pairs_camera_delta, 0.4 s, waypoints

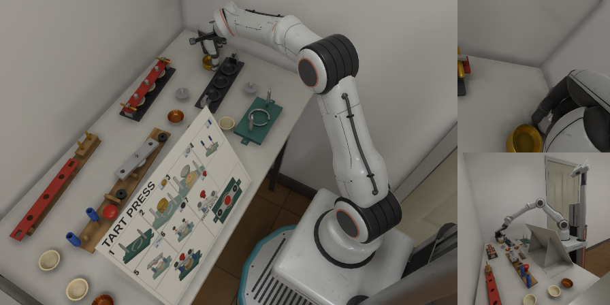R -70 -346 1323, -2 52 85, -36 -80 48, 44, tips 21 21 177, 21 112 178, 9 62 106, -14 57 94, -30 55 85. Base. Camera 973, 2 -53 -84

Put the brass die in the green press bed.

position x=+0 y=+4 z=+6 rotation rx=+0.4 ry=-0.4 rz=-0.2 grip=+1 thumb thumb_x=+0 thumb_y=+0 thumb_z=+0 index index_x=+0 index_y=+0 index_z=+0 middle middle_x=+0 middle_y=+0 middle_z=+0 ring ring_x=+0 ring_y=+0 ring_z=+0 little little_x=+0 little_y=+0 little_z=+0 | base forward=+1 left=+0 turn_left=+0.0
